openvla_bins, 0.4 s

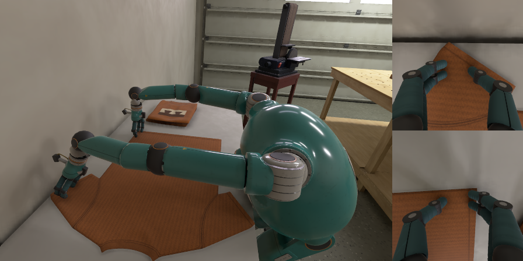R -333 10 1192, -10 85 52, 14 -50 85, 40, tips 0 -29 145, 12 28 147, -12 28 146. L -488 222 795, -47 79 39, 14 -37 92, 39, tips 0 28 145, 12 -28 147, -12 -28 147. Base. Camera 622, 4 -87 -49

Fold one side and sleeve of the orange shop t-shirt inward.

127 129 126 128 128 128 52 128 133 128 128 123 128 128 124 127 129 128 127 124 127 128 50 128 122 128 128 133 128 128 133 128 128 128 128
